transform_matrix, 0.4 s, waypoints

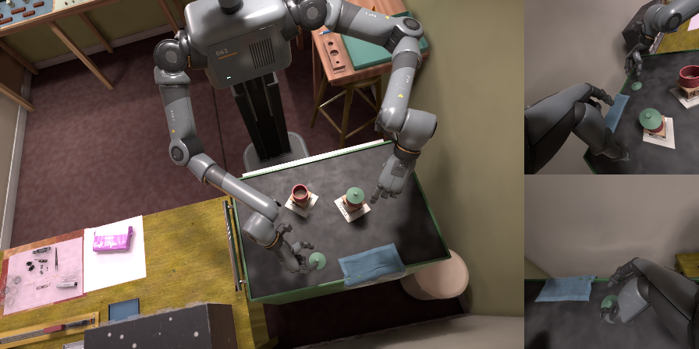R 716 5 90, -2 72 -70, 95 -21 -24, 24, tips 17 18 124, 26 74 125, 6 44 75, -13 40 66. L 605 261 233, -4 -4 -100, -79 62 1, 57, tips 17 4 124, 28 -96 125, 6 -44 75, -13 -41 66. Base. Camera 872 -16 1167, -41 -5 -91, 25 95 -17
right matrix: 0.316 0.948 -0.023 0.716 0.668 -0.205 0.715 0.005 0.674 -0.241 -0.698 0.090; gripper: 0.024; thumb: 0.017 0.018 0.124; index: 0.026 0.074 0.125; middle: 0.006 0.044 0.075; ring: -0.013 0.040 0.066
left matrix: -0.615 -0.788 -0.038 0.605 -0.787 0.616 -0.035 0.261 0.051 0.008 -0.999 0.233; gripper: 0.057; thumb: 0.017 0.004 0.124; index: 0.028 -0.096 0.125; middle: 0.006 -0.044 0.075; ring: -0.013 -0.041 0.066
base: 0.000 0.000 0.000

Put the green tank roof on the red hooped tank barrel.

right matrix: 0.319 0.948 -0.016 0.724 0.668 -0.213 0.713 0.008 0.672 -0.238 -0.701 0.062; thumb: 0.017 0.019 0.124; middle: 0.006 0.044 0.076; ring: -0.013 0.040 0.067
left matrix: -0.615 -0.788 -0.038 0.604 -0.787 0.616 -0.036 0.261 0.051 0.008 -0.999 0.234
